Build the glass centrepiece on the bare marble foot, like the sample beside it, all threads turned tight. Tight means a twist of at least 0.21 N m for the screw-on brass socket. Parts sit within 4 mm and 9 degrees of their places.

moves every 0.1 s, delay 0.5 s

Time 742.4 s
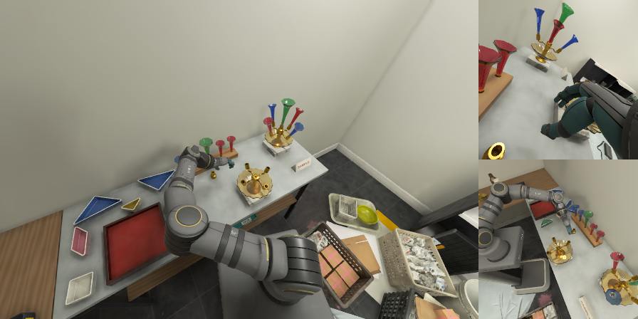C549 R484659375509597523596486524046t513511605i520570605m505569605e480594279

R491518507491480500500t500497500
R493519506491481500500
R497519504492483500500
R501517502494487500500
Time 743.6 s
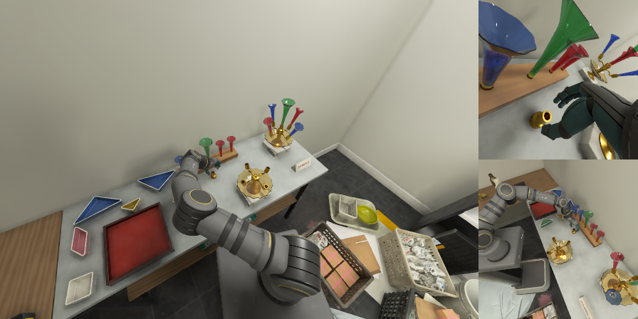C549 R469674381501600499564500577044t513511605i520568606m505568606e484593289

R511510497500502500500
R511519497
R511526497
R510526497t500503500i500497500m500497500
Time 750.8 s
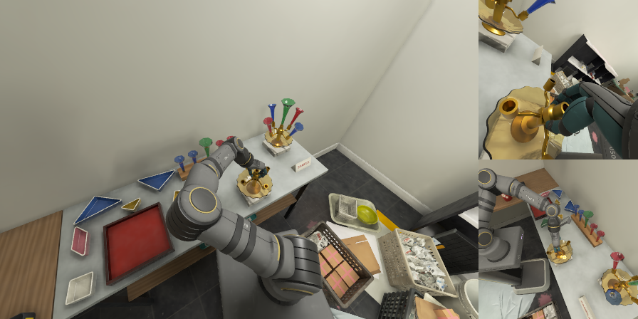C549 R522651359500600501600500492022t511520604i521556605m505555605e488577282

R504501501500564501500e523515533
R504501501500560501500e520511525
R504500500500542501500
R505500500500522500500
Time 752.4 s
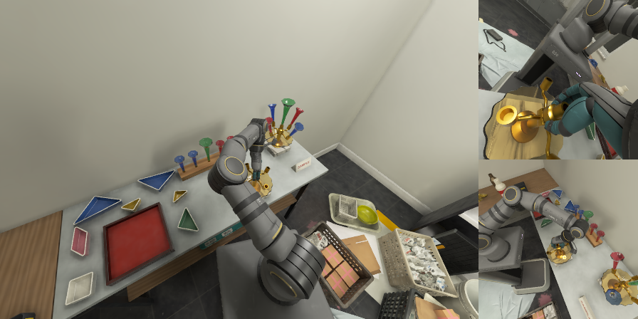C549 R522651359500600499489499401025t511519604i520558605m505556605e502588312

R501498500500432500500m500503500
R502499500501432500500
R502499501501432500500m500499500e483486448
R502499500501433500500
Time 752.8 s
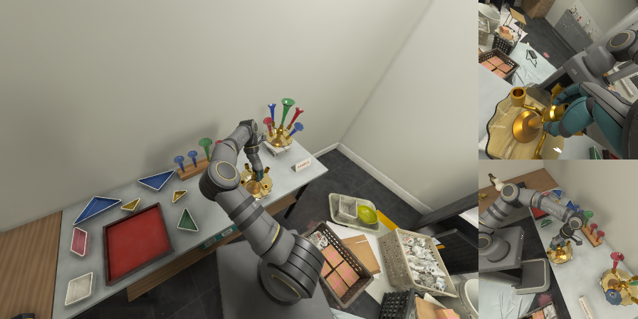C549 R522651359500600500542500409033t512515604i520562605m505562606e497587307

R502499501500433500500
R502499500500433500500
R503499501500433500500t501503500i500497500m500497500
R503499500501433500500t501509500i500492500m500491500
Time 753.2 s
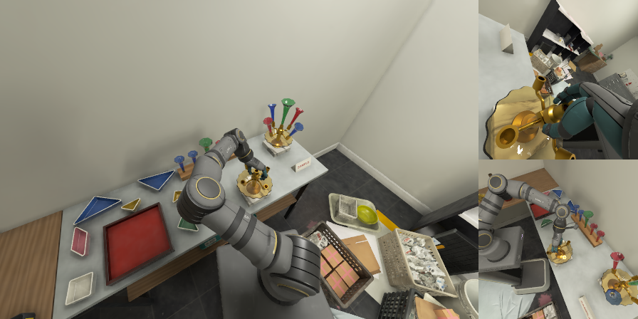C549 R522651359500600500595500469041t512513604i520566605m505567605e489582291

R503499501501436500500t500512500i500488500m500488500
R503499501501453500500t500508500i500492500m500492500
R502498501501477501500t500502499i500499499m500499499
R502499500501511500500t501507498i499498499m500499498
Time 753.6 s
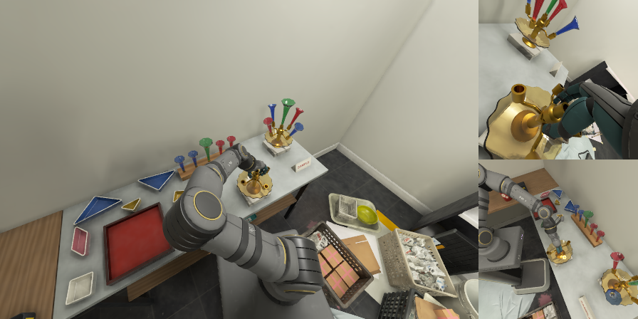C549 R522651359500600499588501548040t512513604i520566605m505566605e491570276

R502499500500538500500t501511497i499497499m500498498
R502498500501554500500
R501499501501560500500t502511498i500495499m500496499
R502499501501561500500m500495499
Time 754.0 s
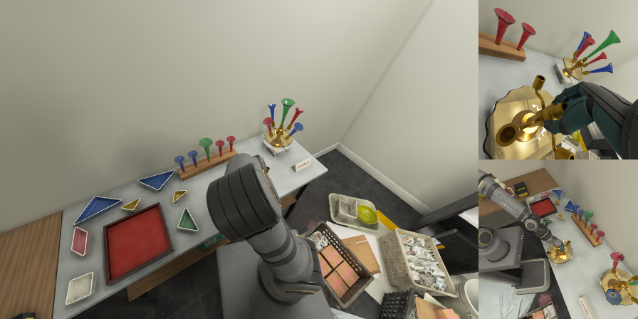C549 R522651359500600500537500593026t513519605i520558606m505557606e511552275

R502500501500562500500i499494499
R502500501500561500500t504511498i499495499
R502500501500562500500
R502500501501561500500t505512497
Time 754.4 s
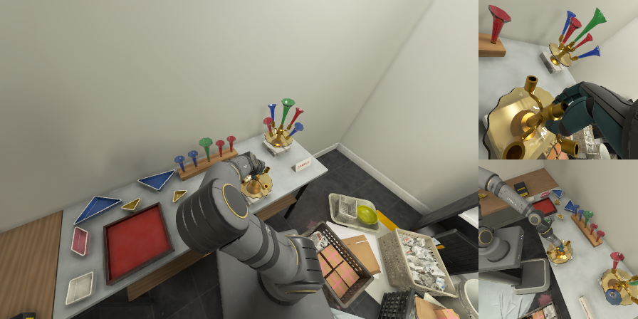C549 R522651359500600500572500570024t511521604i520558605m505557604e501559273

R503500501501562500500
R503500501500561500500
R503500501500562500500
R504500500500562501500t506511498
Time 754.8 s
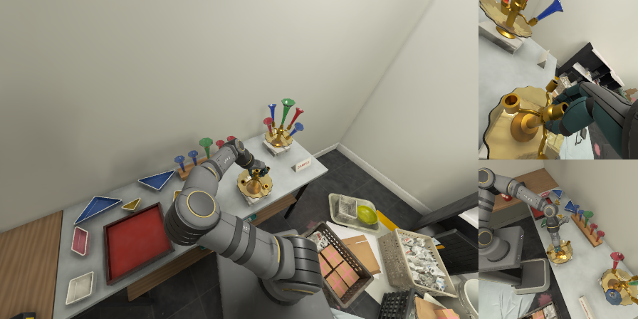C549 R522651359500600500600500504023t510520604i520557605m505556605e488576280

R504500500500562500500
R504500500500561501500
R504500500500558500500t505508498i499496499m500496498
R504500500500542501500t502503500i500499500m500499500e516499514
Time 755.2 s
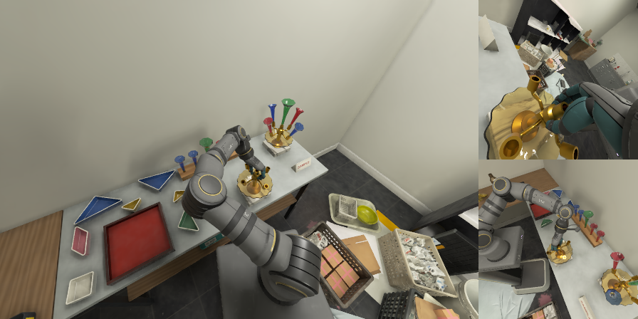C549 R522651359500600500577500436023t510521604i520558605m505557605e490585296

R504500499499524500500t500499500i500501500m500501500
Rt500498500m500501500
R503501499500503500500t500498500i500502500m500501500
Rt500498500i500502500m500502500
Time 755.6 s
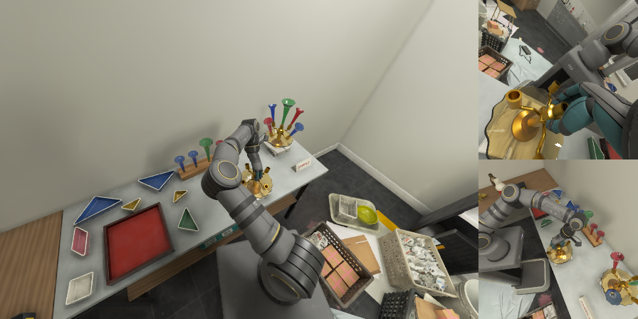C549 R522651359501600501514500401023t511521604i520558605m505557605e498588309

Rt501494500i500505500m500505500
Rt502494500i500505500m500507500
Rm500505500
hold
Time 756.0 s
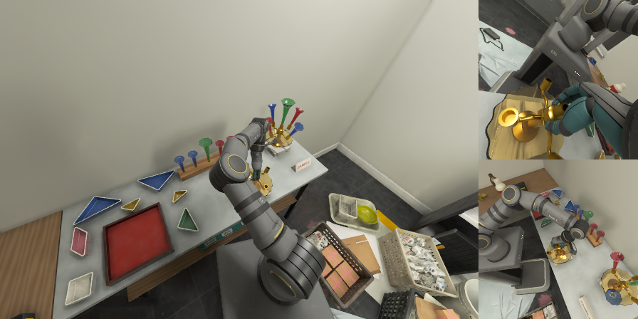C549 R522651359501600500485500401027t510519604i520559605m505559605e503586312

R502501498t501499500
R501502498
hold
hold
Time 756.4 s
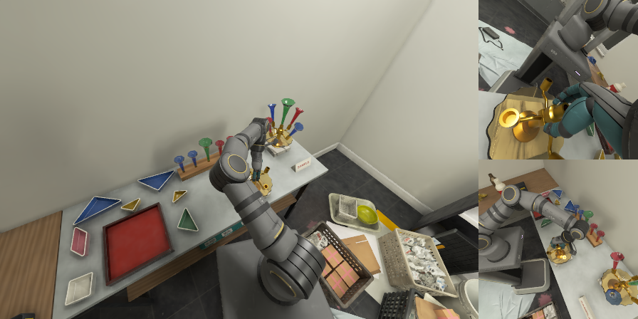C549 R522651359500600500485500401037t511514604i520564605m505565605e503586312

hold
R503501499500479500500
R503501499500458500500
R502501499500442500500
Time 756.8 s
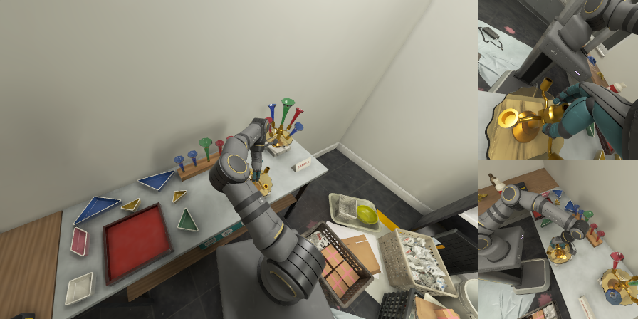C549 R522651359500600500485500401040t512513604i520565605m505566605e503586312

R501500499500440500500
R501500499500440500500e471501467
R502500499500440500500
R502500499500440500500
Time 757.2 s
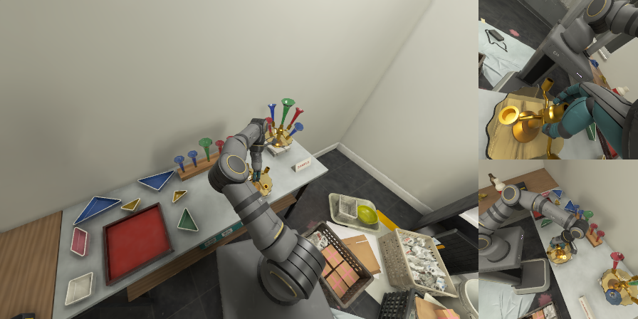C549 R522651359500600500489500401040t512513604i520565605m505566605e503586312

R502500500500440500500
R502499500501440500500
R502499500501440500500e491485455
R502500500501440500500
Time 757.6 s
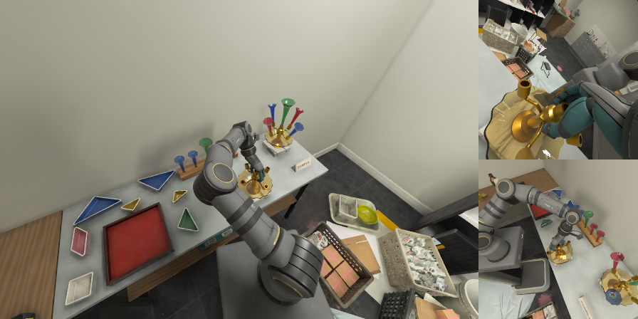C549 R522651359500600500564500423040t512513604i520565605m505566605e495584303

R503500500500441500500
R503500500500441500500
R503499501500440500500t500503500i500497500m500497500
R503499501501440500500t500509500i500491500m500491500
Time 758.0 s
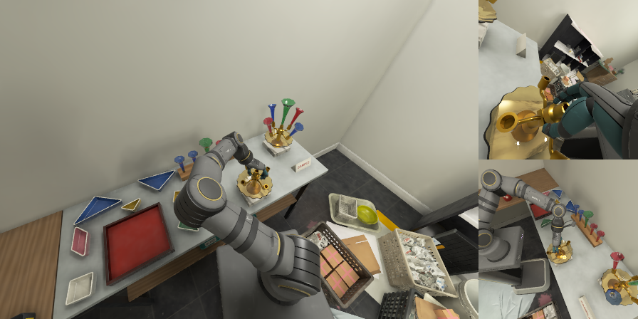C549 R522651359500600500599500486040t512513604i520565605m505566605e490577288

R503499501501443500500t500512500i500488500m500488500
R502499500501459500500t500501500i500499500m500499500
R502499500501480501500t501503499i500498499m500500499
R502499500501512500500t501507498i499496498m500498498
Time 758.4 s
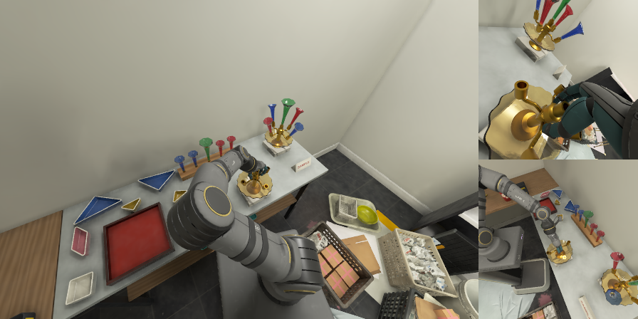C549 R522651359500600499584501555040t512513604i520565605m505566605e495565275

R502499500500538500500
R502499500500554500500t500505499
R501499500501560500500m500499500
R502500500501561500500t502505499m500499500
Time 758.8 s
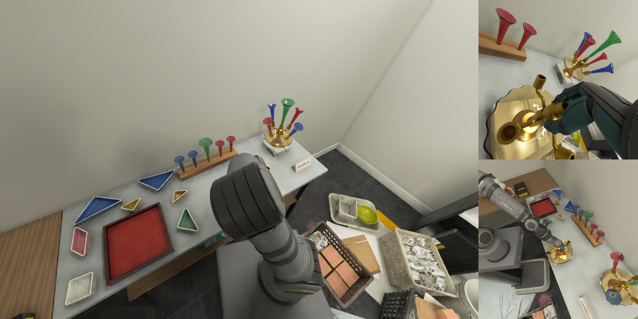C549 R522651359500600500537500593028t513519605i520560606m505559606e513551275

R502500500501561500500t503506499i500496500m500498500
R503500500500561500500t503507498i500495499m500497499
R503500500500561500500t503509498m500496499
R503500500500561500500t503510498i499494499
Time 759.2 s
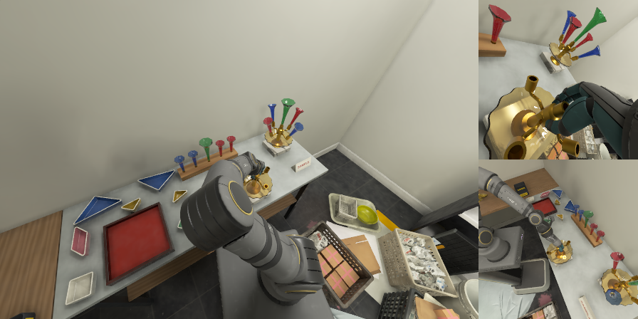C549 R522651359500600499572500570025t512521604i520559605m505558604e503558273

R503500500500561500500i499495499
R503500500500561501500t504510498
R503501500500561501500
R504501500500561501500
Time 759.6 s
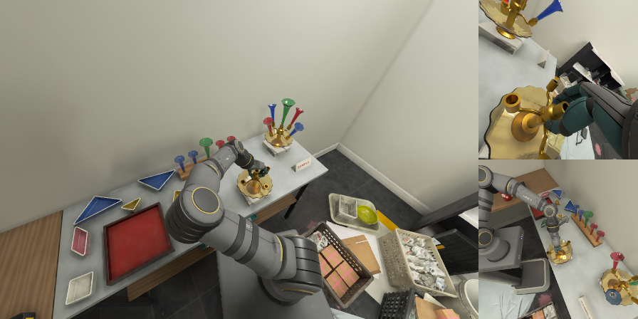C549 R522651359500600500600500503024t511521604i520558605m505558605e489574280

R504501499500561501500
R504500499500561501500
R504500499499558501500t503507498i499496499m500498499
R504500499499542501500t501503500i500499500m500499500
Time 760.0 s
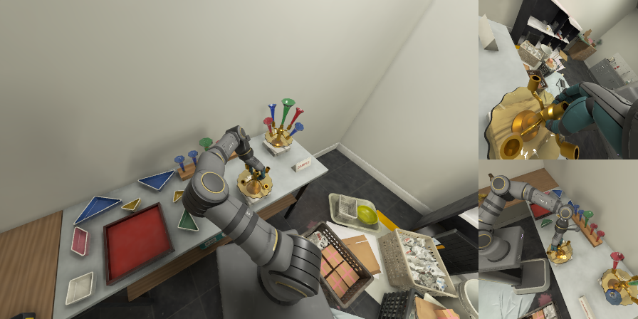C549 R522651359501600501582500443024t511521604i520558605m505557605e491583295

R504500499499524500500t500499500i500501500m500501500
R503500499500509500500i500502500m500502500
Rt501499500i500502500m500502500
Rt501498500i500503500m500503500
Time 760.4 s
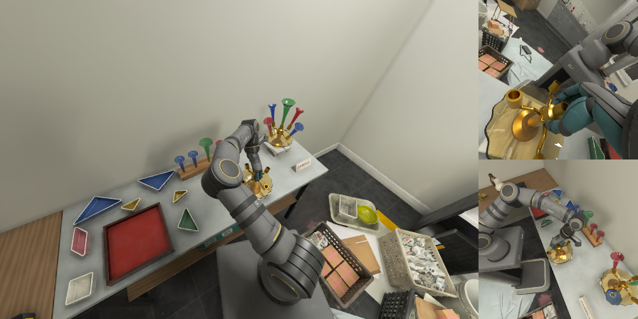C549 R522651359500600501514501401024t511521604i520558605m505557605e499586308

Rt501495500i500506500m500506500
Rt502494500
hold
Rt501498500
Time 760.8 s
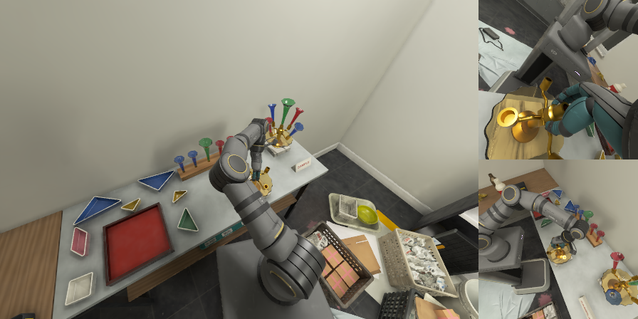C549 R522651359501600499485500401027t510519604i520559605m505559605e503586312

R502501499501489500500e490509496
R502501499501468500500
R502501499500450500500
R502501499500441500500e472508476
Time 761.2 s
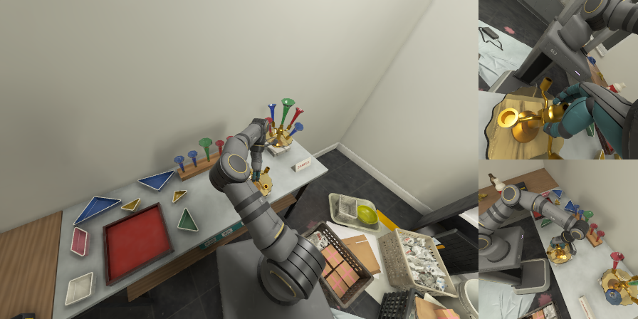C549 R522651359500600500485500401036t511515604i520564605m505564605e503586312

R502500499500440500500
R502500499500440500500
R502499499500440500500
R502500500500440500500
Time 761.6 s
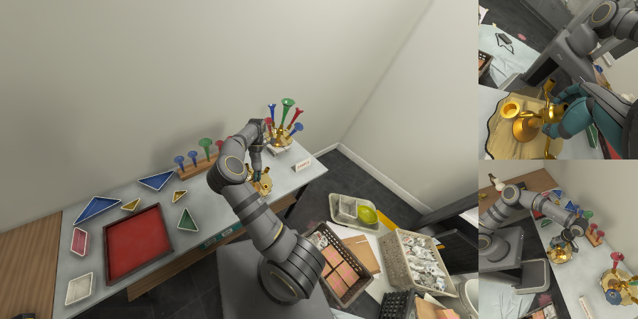C549 R522651359500600500506500400039t512513604i520565605m505565605e501586311

R502500500501440500500
R502500500501440500500
R502500499501440500500
R502499500500441500500
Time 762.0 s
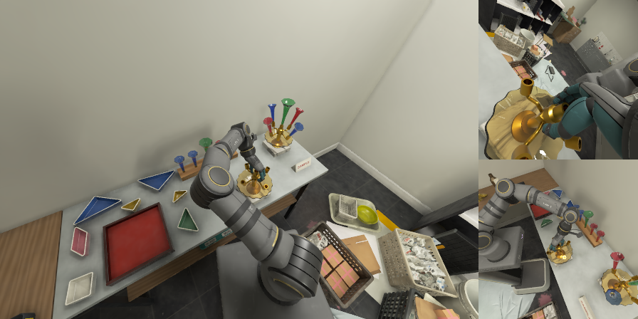C549 R522651359500600500571500429039t512513604i520565605m505565605e493585301

R502499500500441500500
R503499501501441500500
R503500501501440500500t500506500i500495500m500495500
R503500501501440500500t500511500i500489500m500490500
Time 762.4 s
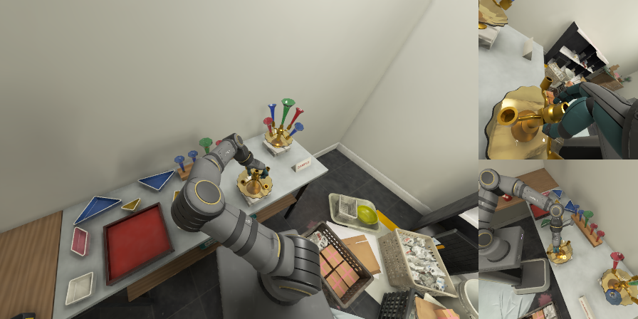C549 R522651359500600500600500495039t512513604i520565605m505565605e489577286

R502499501501450500500t500512500i500488500m500489500
R502499501501468500500t501501500i499500500m500501500
R502499500501496500500t501503499i499500499m500501499
R502499500500526500500t501508498i499499499m500499499
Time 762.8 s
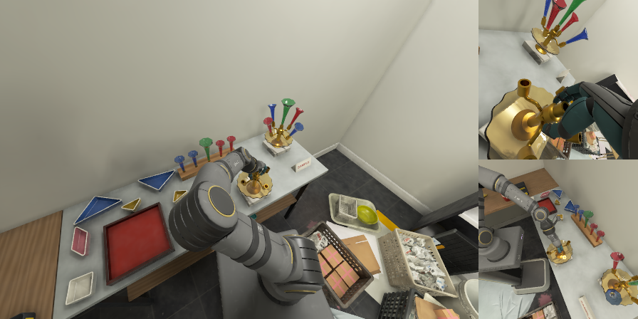C549 R522651359500600499578501562039t512513604i520565605m505565605e496564275

R502499500500548500500t501509498i499497499
R502499500501558500500t501510498i499494499m500495499
R502499500501560500500i499493499
R503499500501560500500m500494499
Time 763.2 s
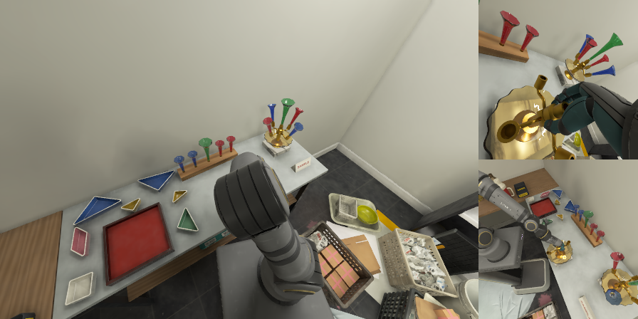C549 R521651359500600500535500594027t513519605i520559606m505559605e514550275

R503500500500560500500t502510498
R503500500500561500500
R503500499500561500500
R503500499500561500500
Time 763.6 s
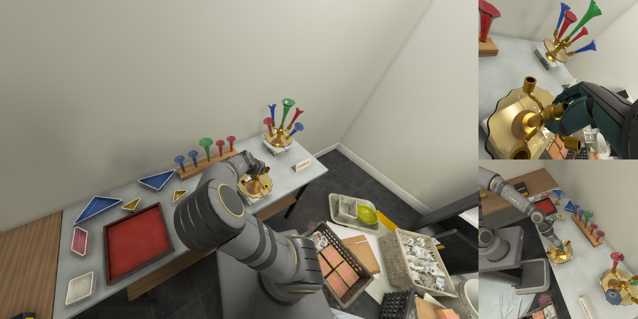C549 R522651359500600500578500562025t512521604i520560605m505559605e500560273

R503500499500560501500
R503500500500560501500
R503500499500560501500
R503500499500560501500
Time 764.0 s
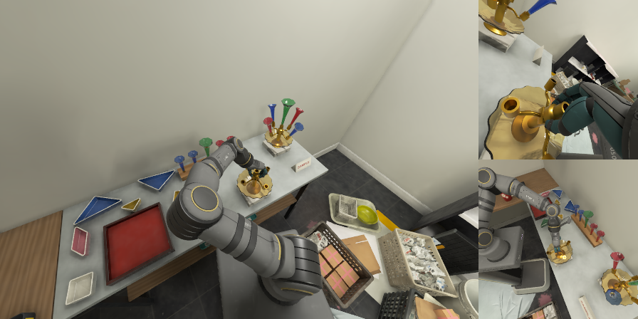C549 R522651359500600500600500494025t512521604i520559605m505558605e489576282

R503500499500561501500e521517533
R503500499500561501500
R503500499500550501500t501506499i500497499m500498499
R503499499500532501500t500501500i500501500m500501500
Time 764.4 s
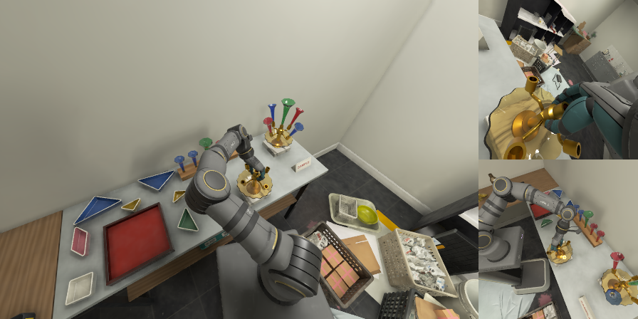C549 R522651359500600501570500428025t512521604i520559605m505558605e491584297

Rt500499500
R503500499t501499500i500502500m500502500
Rt501498500i500503500m500502500
Rt501498500i500503500m500503500
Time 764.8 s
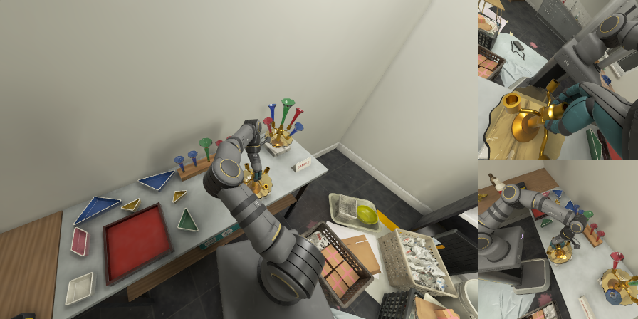C549 R521652359501600500504500400025t512520604i520558605m505558605e499588309

R503501500500500500500t501494500i500505500m500506500
Rt500495500m500505500
Rt500497500
hold
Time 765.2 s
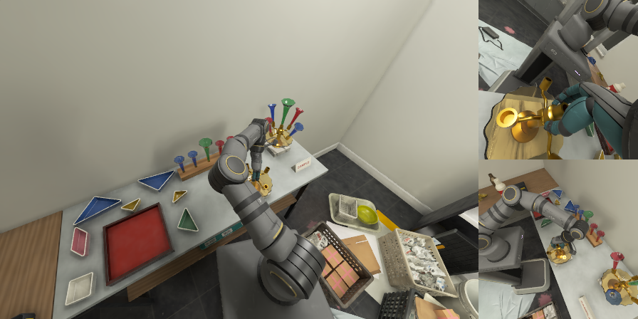C549 R522651359500600500485500401029t512518605i520560605m505560605e502587312

R502500498501489500500
R502500498501469500500
R502500499501450500500
R502501499500441500500e472508475
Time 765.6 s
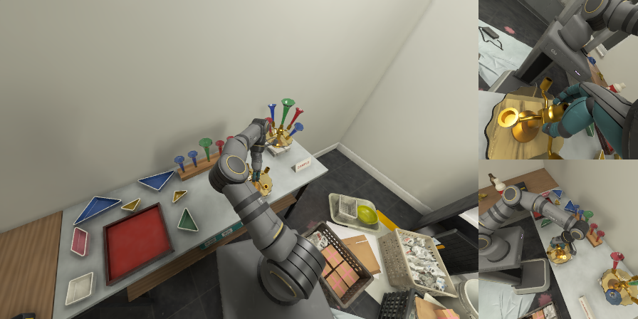C549 R522651359500600500485500401039t512513605i520565605m505565605e503587312

R502501499500440500500
R502500499500440499500
R502500500500440500500
R502500500500440500500
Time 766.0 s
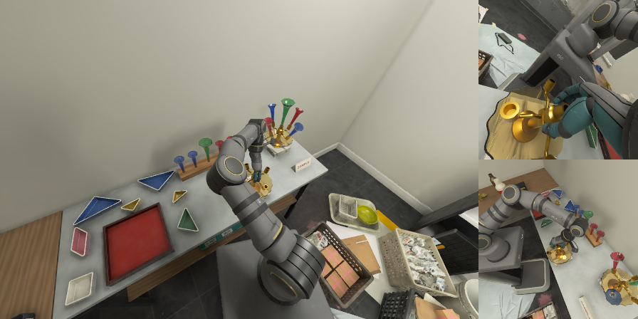C549 R522651358500600500506500400040t512513605i520565605m505566605e501587311

R502500500500440500500
R502499500501440500500
R502499500501440500500e493484455
R502500500501441500500
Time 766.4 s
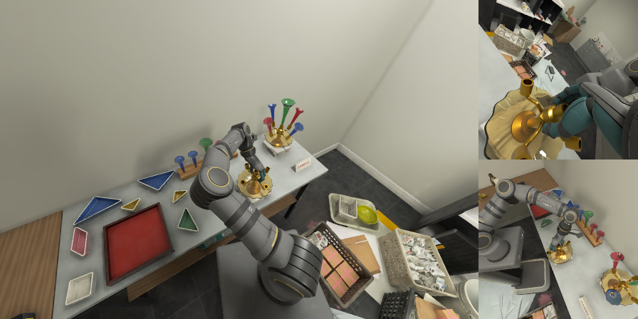C549 R522651359500600500571500429040t512513605i520565605m505566605e493585301

R502500500501441500500
R502500500501440500500
R503499500501440500500t500507500i500494500m500494500
R503499501501440500500t500512500i500489500m500489500
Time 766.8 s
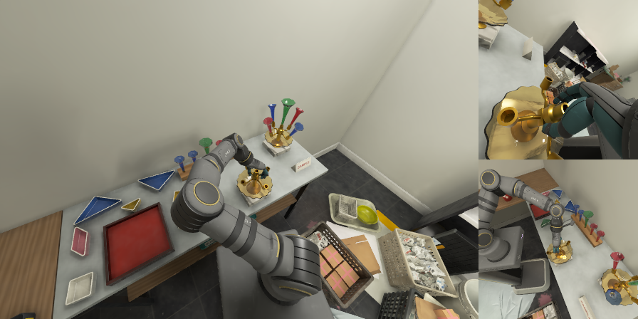C549 R522651359500600500600500495040t512513605i520565605m505566605e489578286

R503499501501450500500t500512500i500488500m500488500
R502499501501468500500t500503499i500499499m500500499
R502499501500496500500t501505498i499499499m500501499
R502499500500526500500t501510497i499498498m500499498
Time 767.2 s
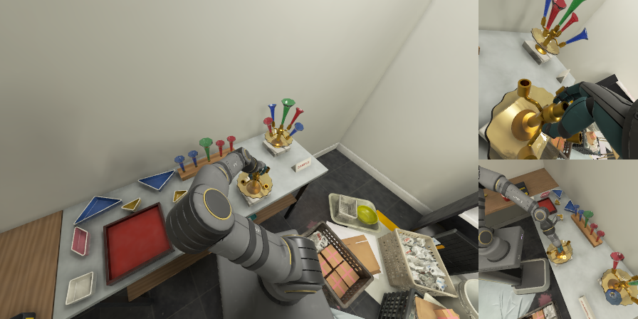C549 R522651359500600499578501562039t512513605i520565605m505566605e495565274

R502499500500548500500
R502498500501558500500t501511498i499495499m500496499
R502499501501561500500
R503499501501561500500i499494499m500496499
